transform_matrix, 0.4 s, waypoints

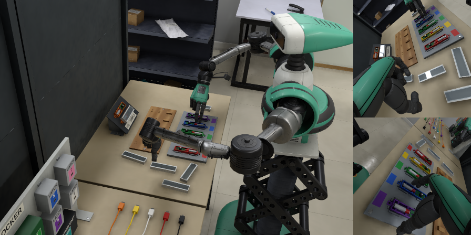R 390 -113 891, 1 0 -100, 4 100 0, 96, tips 15 -12 123, 24 104 125, 7 106 125, -10 40 66, -22 39 60. L 491 311 958, 0 0 -100, -17 98 0, 25, tips 16 -19 106, 16 -74 108, 7 -44 74, -10 -40 66, -21 -39 59. Base. Camera 194 1429 1946, 16 -80 -57, -97 -24 6
right matrix: -0.999 0.039 0.009 0.390 0.039 0.999 0.000 -0.113 -0.009 0.000 -1.000 0.891; gripper: 0.096; thumb: 0.015 -0.012 0.123; index: 0.024 0.104 0.125; middle: 0.007 0.106 0.125; ring: -0.010 0.040 0.066; little: -0.022 0.039 0.060
left matrix: -0.985 -0.174 0.002 0.491 -0.174 0.985 0.001 0.311 -0.002 0.001 -1.000 0.958; gripper: 0.025; thumb: 0.016 -0.019 0.106; index: 0.016 -0.074 0.108; middle: 0.007 -0.044 0.074; ring: -0.010 -0.040 0.066; little: -0.021 -0.039 0.059
base: 0.000 0.000 0.000

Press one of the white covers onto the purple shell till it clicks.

right matrix: -0.999 0.039 0.010 0.393 0.039 0.999 0.009 -0.127 -0.010 0.009 -1.000 0.891; gripper: 0.076; thumb: 0.015 0.004 0.125; index: 0.024 0.093 0.125; middle: 0.007 0.094 0.126; little: -0.021 0.039 0.060
left matrix: -0.985 -0.174 0.002 0.491 -0.174 0.985 0.001 0.311 -0.002 0.001 -1.000 0.959; thumb: 0.016 -0.019 0.107
